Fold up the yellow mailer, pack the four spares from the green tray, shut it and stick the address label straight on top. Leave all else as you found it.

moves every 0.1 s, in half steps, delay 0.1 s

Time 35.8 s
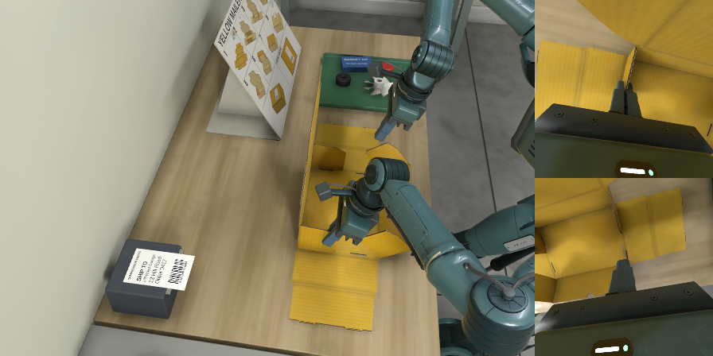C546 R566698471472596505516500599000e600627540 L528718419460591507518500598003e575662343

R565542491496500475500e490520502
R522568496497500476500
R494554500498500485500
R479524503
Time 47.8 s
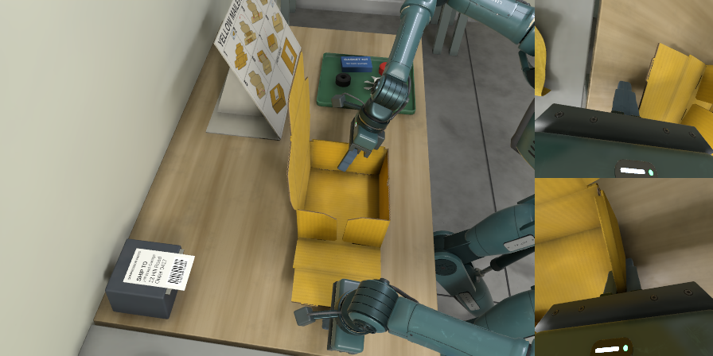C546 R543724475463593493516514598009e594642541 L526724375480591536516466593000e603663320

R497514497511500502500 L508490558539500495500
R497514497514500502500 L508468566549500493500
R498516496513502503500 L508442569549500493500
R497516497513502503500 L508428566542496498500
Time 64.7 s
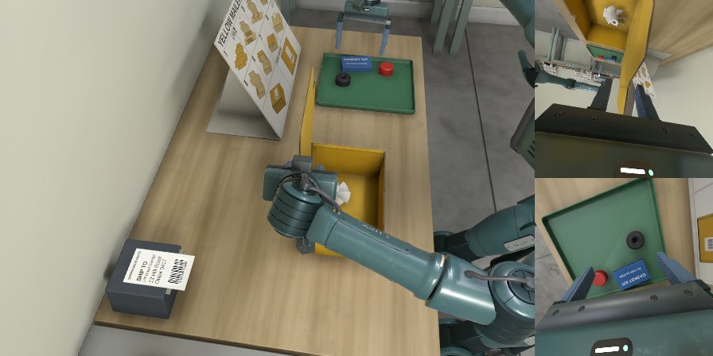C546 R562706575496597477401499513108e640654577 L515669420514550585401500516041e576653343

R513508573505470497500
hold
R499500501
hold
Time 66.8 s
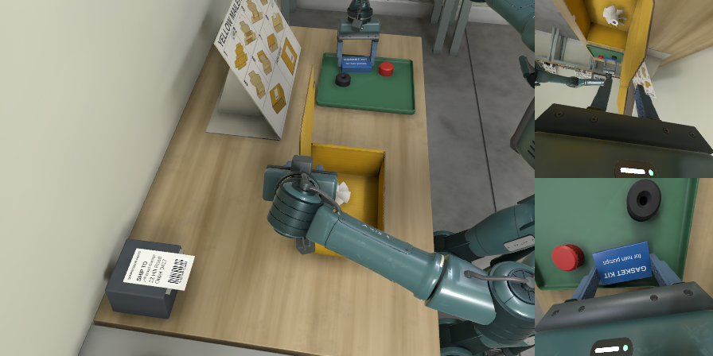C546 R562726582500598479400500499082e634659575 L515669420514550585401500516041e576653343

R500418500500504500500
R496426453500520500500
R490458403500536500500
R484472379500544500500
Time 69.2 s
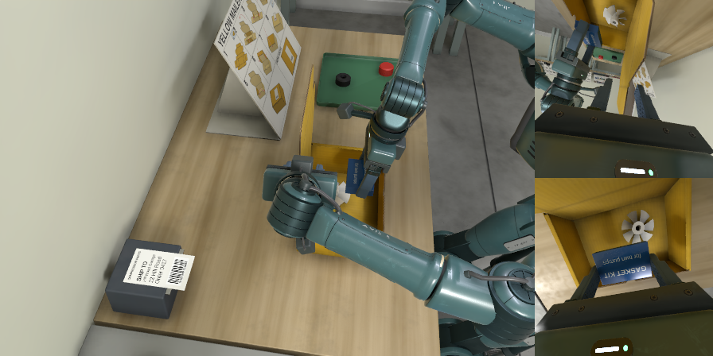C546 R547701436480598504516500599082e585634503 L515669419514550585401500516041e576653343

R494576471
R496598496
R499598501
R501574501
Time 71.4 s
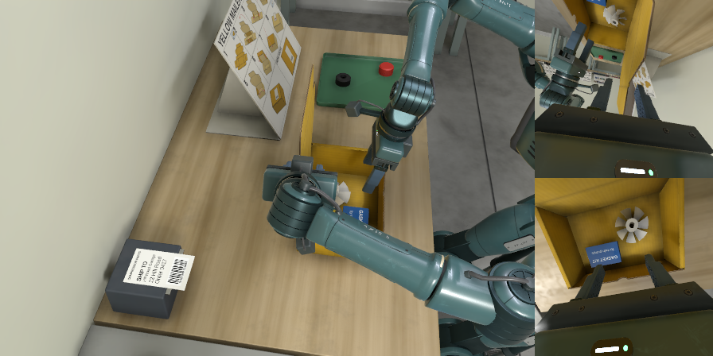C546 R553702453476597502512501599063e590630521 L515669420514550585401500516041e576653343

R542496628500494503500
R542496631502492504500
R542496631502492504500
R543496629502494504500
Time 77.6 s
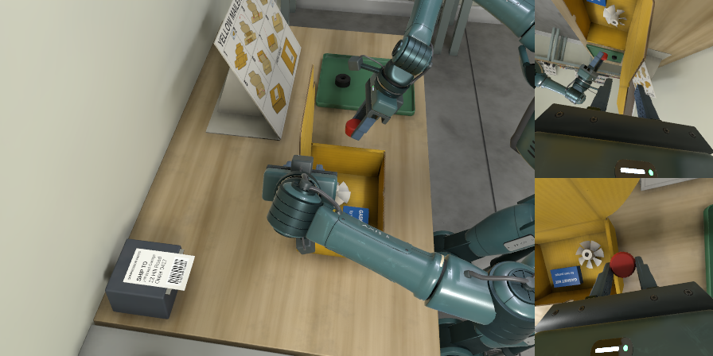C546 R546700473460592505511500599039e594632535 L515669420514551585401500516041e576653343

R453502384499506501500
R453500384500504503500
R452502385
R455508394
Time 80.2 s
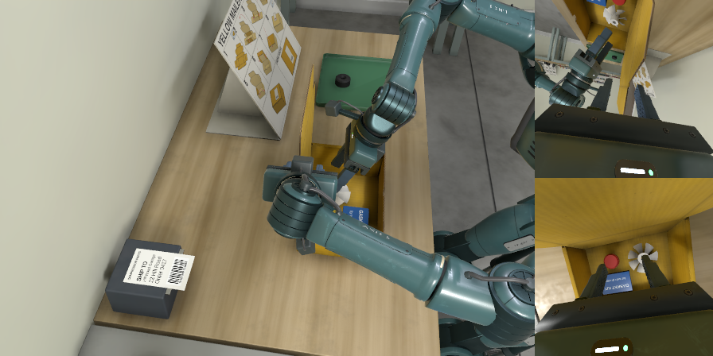C546 R536701452462592505513500599061e587635520 L515669420514550585401500516041e576653343

R533498626501492493500
R533498628500492492500
R535498630500492492500e566504609
R535498630501492493500e575506602
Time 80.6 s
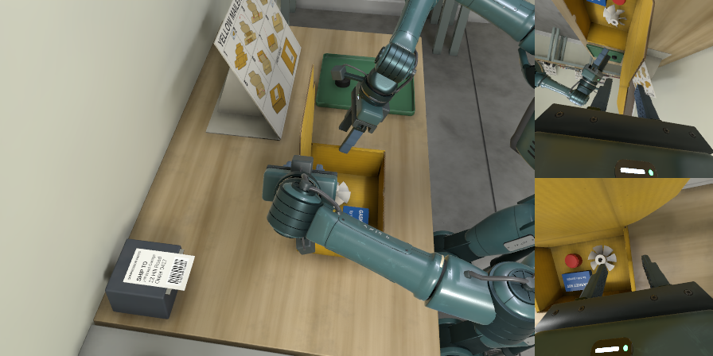C546 R543700479466594502507500600061e600635546 L515669420514550585401500516041e576653343

R533498628501492493500e581514593
R532502627500492492500e583522584
R529504627500494492500
R523510628501494493500
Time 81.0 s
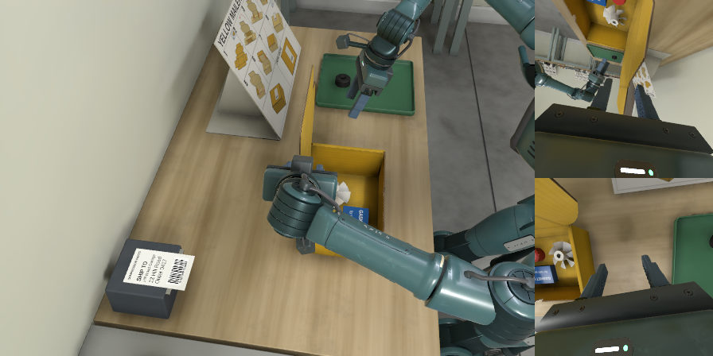C546 R549699507470595500501500600061e618639565 L515669420514550585401500516041e576653343

R519516626501492493500
R517520628501492493500
R516522629501492493500
R516522627501492493500e555522522
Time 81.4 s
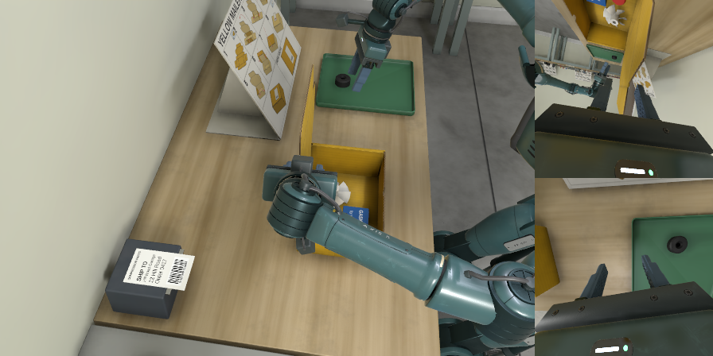C546 R554703535475597499495500600061e634647574 L515669420514550585401500516041e576653343

R514520625501492493500e549518517
R513518618501494496500e538518512
R510512573500496497500
R503504524
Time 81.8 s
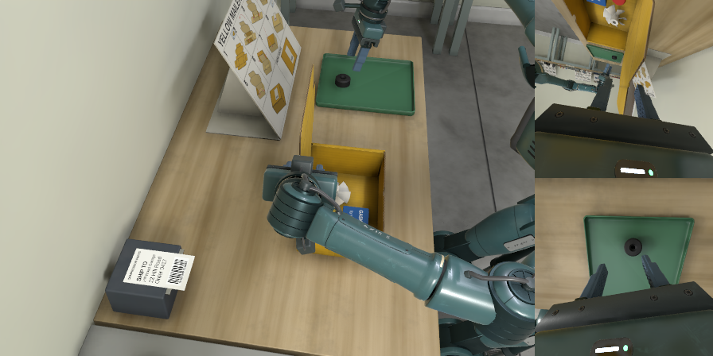C546 R557707561479598497490500600061e643651577 L515669420514550585401500516041e576653343

R499498501
hold
R499504499
R491522498
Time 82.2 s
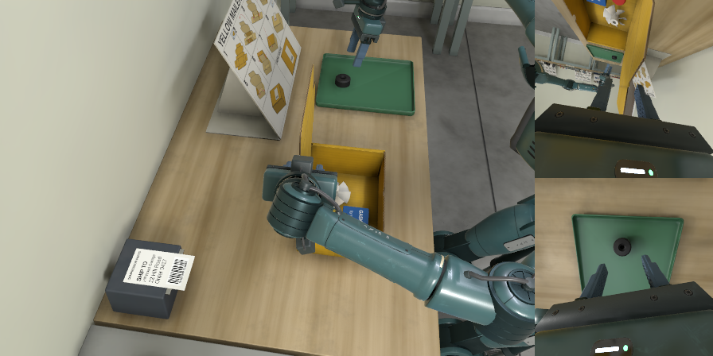C546 R557707562479598497489501599061e642651577 L515669420514550585401500516041e576653343

R486544498
R483552498
R483554498
R484558497
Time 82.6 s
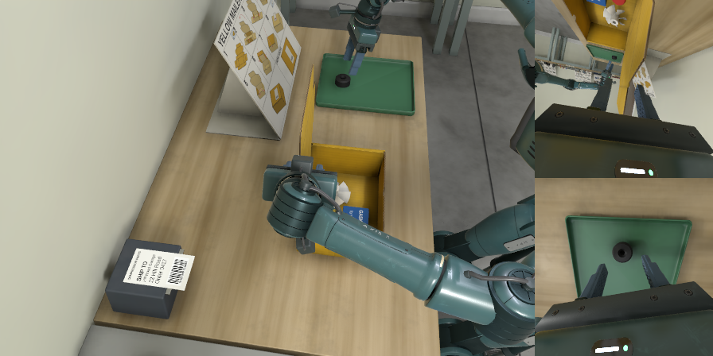C546 R554716562480598497489501599061e638653576 L515669420514550585401500516041e576653343

R487560499
R493538499
hold
hold
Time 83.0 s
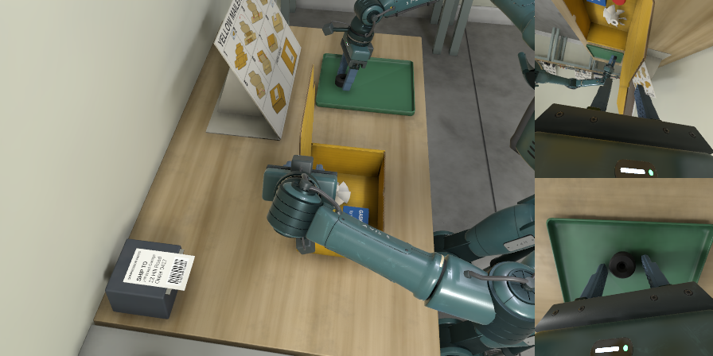C546 R551726561479598497489501599061e635655576 L515669420514550585401500516041e576653343

R500500500500500500460
R500500500500500500460
R500500500500500500461
hold
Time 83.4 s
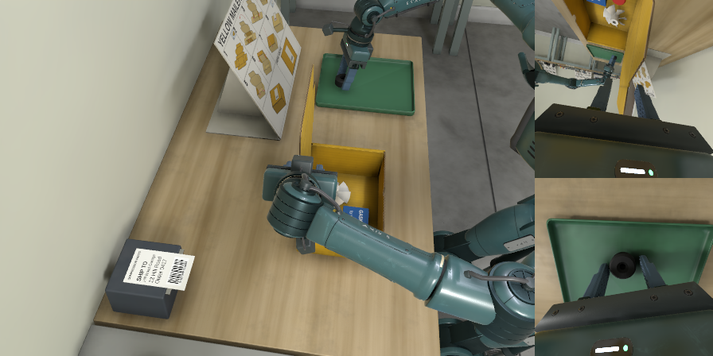C546 R551726561479598497489500599045e635655575 L515669420514550585401500516041e576653343

hold
hold
hold
hold
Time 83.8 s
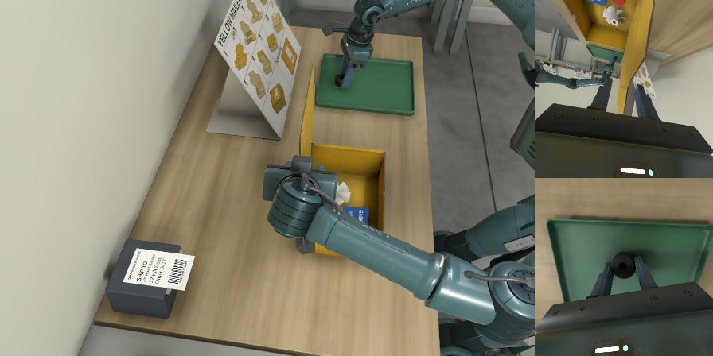C546 R551726561479598497489500599038e635655576 L515669420514550585401500516041e576653343

R504456501
R508416494e517470502
R507422450500504500500e503468497
R503452406501508499500
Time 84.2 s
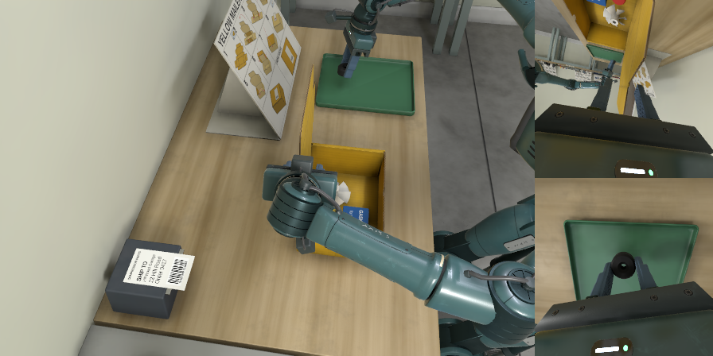C546 R553713557479598498491501600038e637651576 L515669420514550585401500516041e576653343

R500466388501510499500
R500464385500510500500
R500464385499510501500
R500466385500510500500e447464469
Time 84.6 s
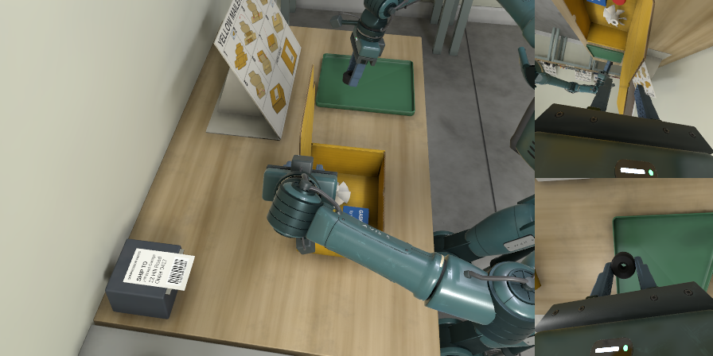C546 R553706532479598500498500600038e629645572 L515669420514550585401500516041e576653343

R500468382499510499500e440460460
R500470382499510499500e438462453
R502482384500510500500e436466446
R501492381500508500500
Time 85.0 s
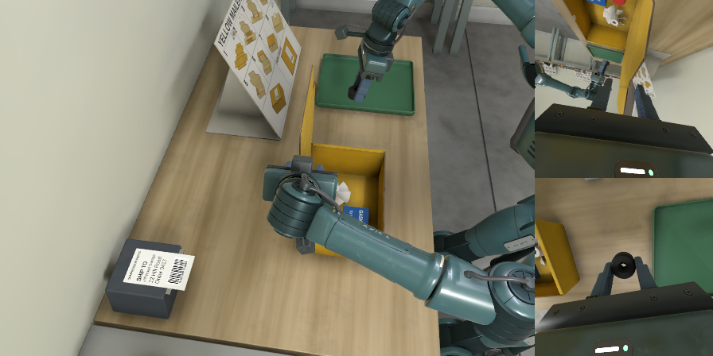C546 R553700506480598502506500600038e615637561 L515669420514551585401500516041e576653343

R500498380499508501500
R501502381499510501500
R501504381499510501500
R500504380500508500500e441484404
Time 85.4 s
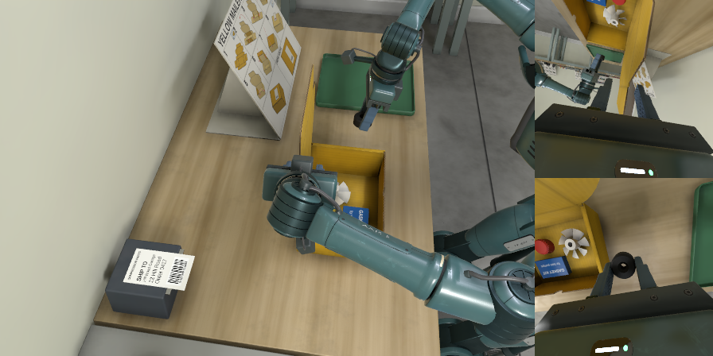C546 R554700480479598503513500599038e600633544 L515669420514551585401500516041e576653343

R500502380500506500500e447486400
R500508388e458496406
R500542428e468516437
R498578472e477534474
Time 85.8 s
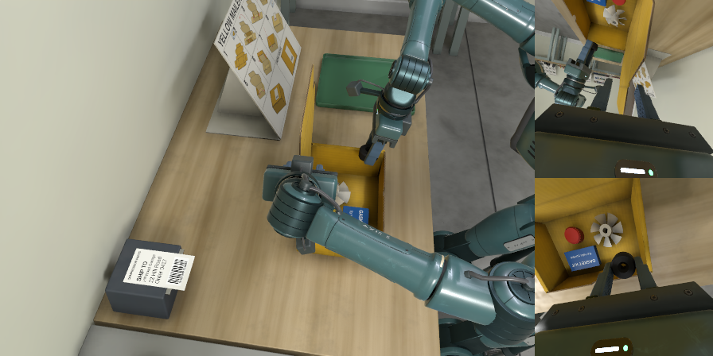C546 R554704457480598504516499599038e590633525 L515669419514550585401500516041e576653343

R497598497
R500600500
R501576501
R500546503499500501511
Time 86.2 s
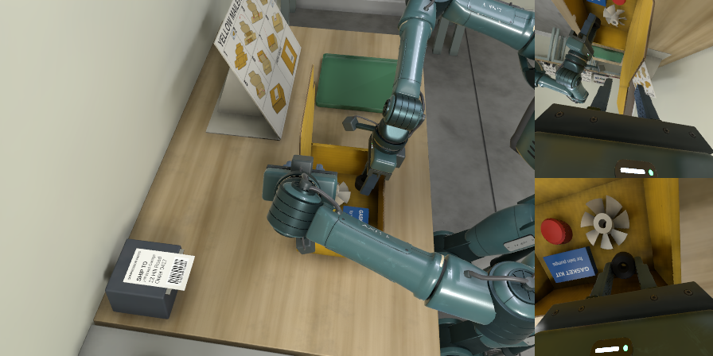C546 R554724457480598504516500599038e586643522 L515669420514550585401500516041e576653343

R499520501
R500506500
hold
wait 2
R503478500
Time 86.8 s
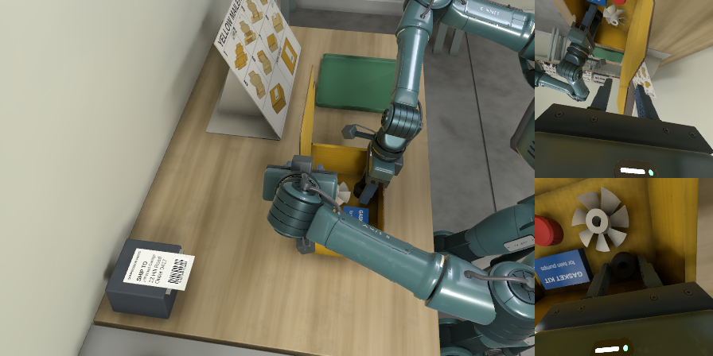C546 R554726457479598503516500599048e585644522 L515669420514550585401500516041e576653343

R503454500
R504444498
R503444500
R501442499
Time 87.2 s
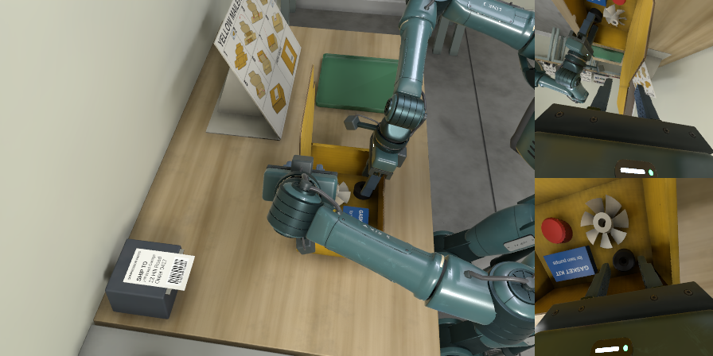C546 R554717457479598503516500599049e587638524 L515669420514550585401500516041e576653343

R500440500500498500500
R499438504499478501500
R498442511496454504500e524478540
R497450527496438507500
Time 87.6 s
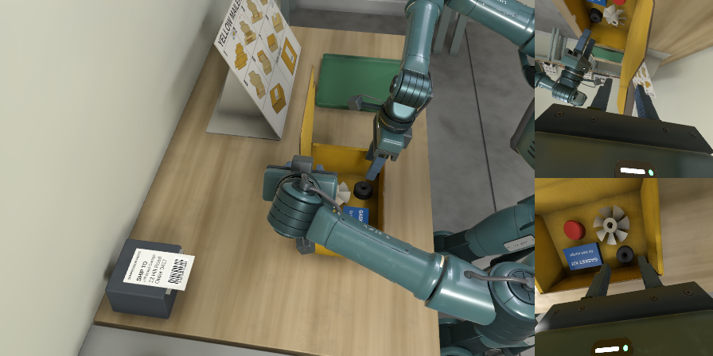C546 R554704457478598500504501600049e591633529 L515669419514550585401500516041e576653343

R495462541495430509500
R495476554495428509500
R494486558496428507500
R492490560496428507500
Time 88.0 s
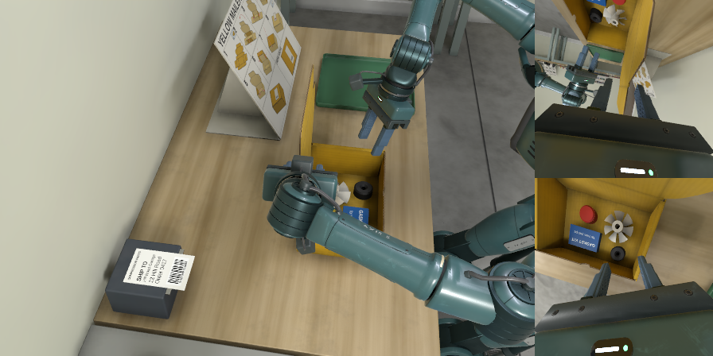C546 R553696467476596484453503588049e599637546 L515669420514550585401500516041e576653343

R492490560495428509500 L500502503500500500485
R494490561495428509500 L500514524
R488486562492434512460 L501526544
R465474563471458520460 L502532552
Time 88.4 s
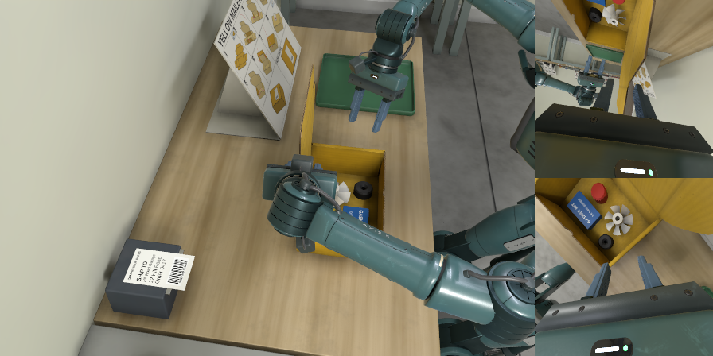C546 R552694480482593468415502552049e609646559 L515671423514550585401500516027e575654344

R440460567446484527460e563556559 L503530551500500500475
R425454570435498531461e561558549 L502518531
R417458563432500531500 L501506511
R405472544432500531500
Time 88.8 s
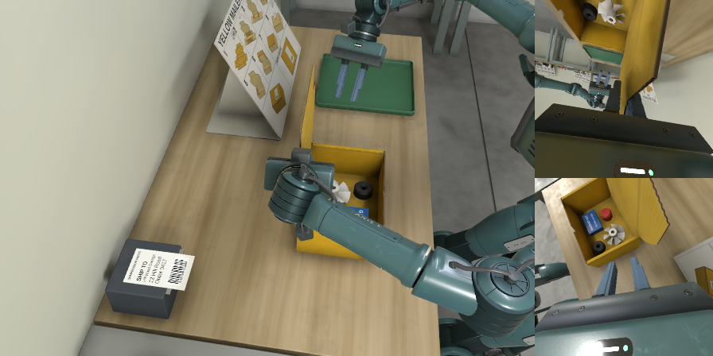C546 R538685495470568433409501541016e620659569 L516676432514550585401500516004e573656347

R401486521439500529500
R433496488461498519500
R471498458485496508500
R491498444497494503500
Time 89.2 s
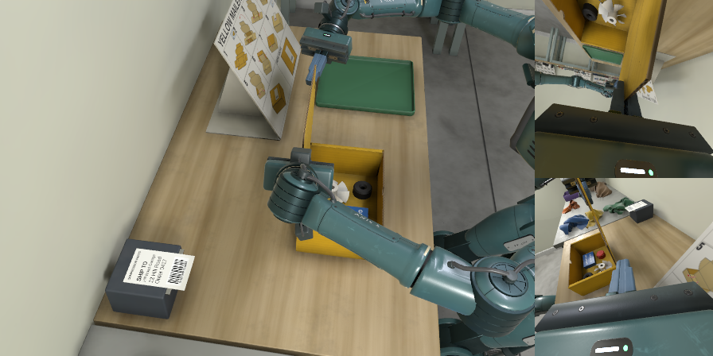C546 R521682498463534414408500540000e614670565 L516676432514550585401500517003e573656347

R498500448500492500520
R515500462501488499500
R532500473500484500540
R537500471500480500537
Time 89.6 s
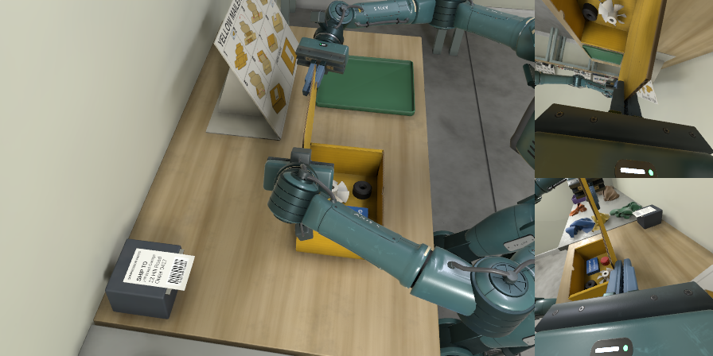C546 R523682488469534411406500533012e611671563 L516676431514550585401500517003e573656347

R530500463500480500540
R515500447500480500534
R505500435500482500526
R497500431500488500500
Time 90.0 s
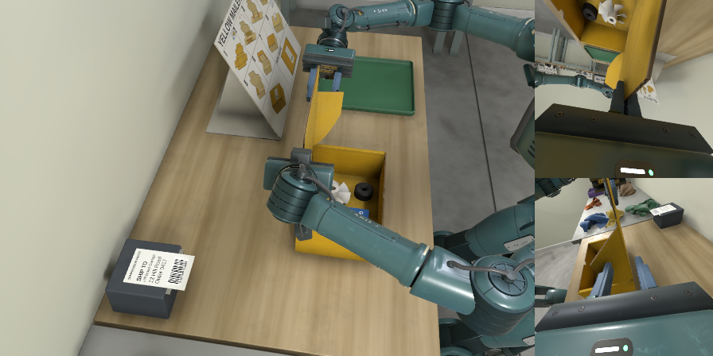C546 R528682480482534408402500519048e606672558 L516676431515551585402500518003e573656347

R495500434e471494472
R493500445500500500493
R491500459500500500478
R487500475
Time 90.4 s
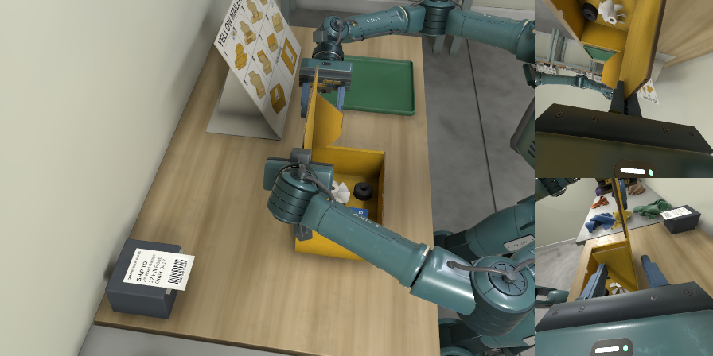C546 R526682467485534407401500516054e601671553 L516676431515551585401500517003e573656347

R485500487500502500474
R484500491500502500500
R487500491500500500468
R493500493 L500500500501500499500
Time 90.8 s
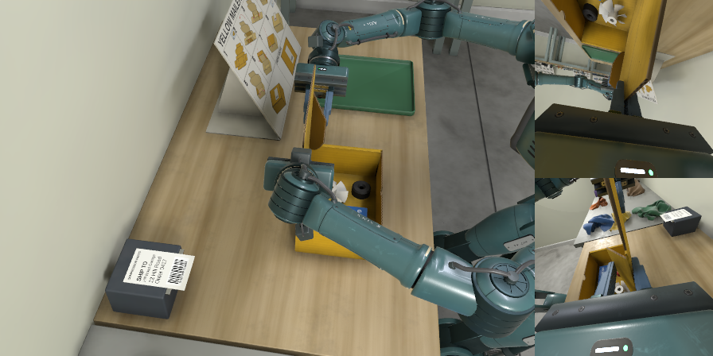C546 R523682464485534407401500516020e598671550 L516676431514551585401500516003e573656346

hold
hold
hold
hold
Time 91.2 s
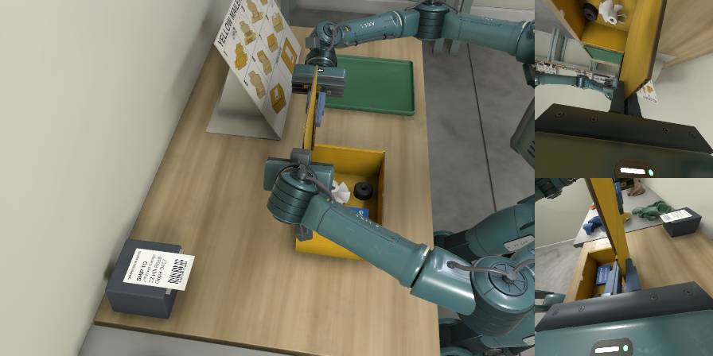C546 R523682464485534407401500515008e598671549 L516676431515550585401500517003e573656347

L499500501500498500510
hold
hold
hold
L498490482501498501500
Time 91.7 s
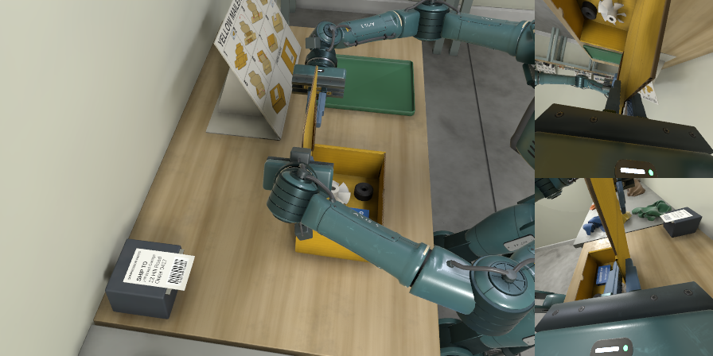C546 R523682464485534407401500516008e598671549 L516676431515550585401500517013e573656347

L493472454
L490460433
L490456427
L478478432506494500487
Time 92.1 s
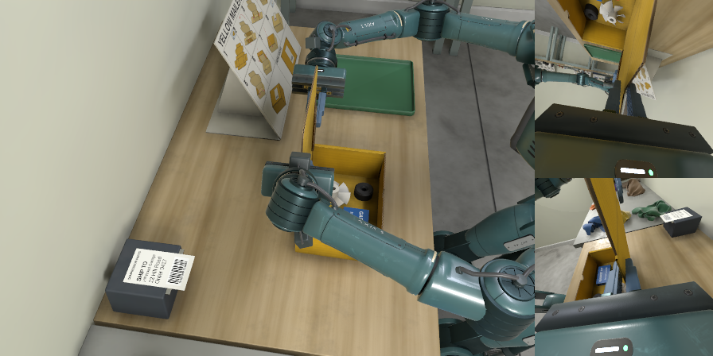C546 R523682464485534407401500516008e598671549 L514670421514550586401500516013e576653344

L453516442514484499500
L454554446520476499500
L482580452523474499500
L505570470517480499500
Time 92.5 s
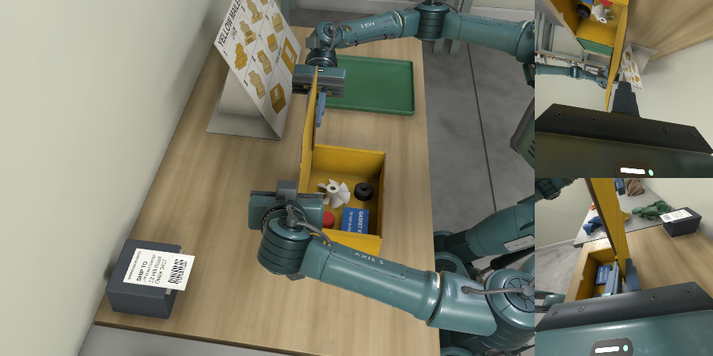C546 R523682464485534407401500516008e598671549 L506675408502540592400500503000e580661338

L512534505508490500500
L518508524503502500520
L534500516500512500500
L542500510500516500540
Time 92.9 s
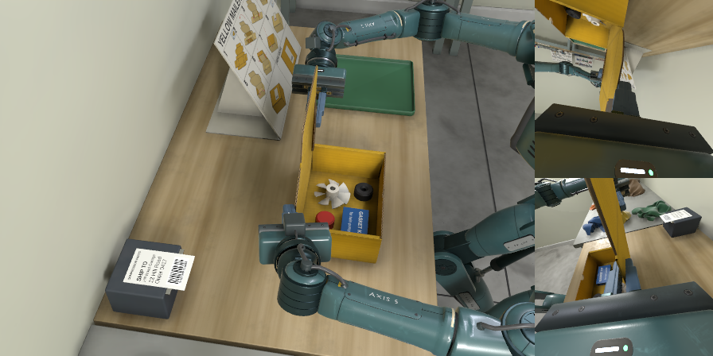C546 R523682464485534407401500516008e598671549 L510682409498534594400500498005e583664334

L542500519500518500536
L535500536500520500540
L527502554500520500533e479494521
L521502564499516499500
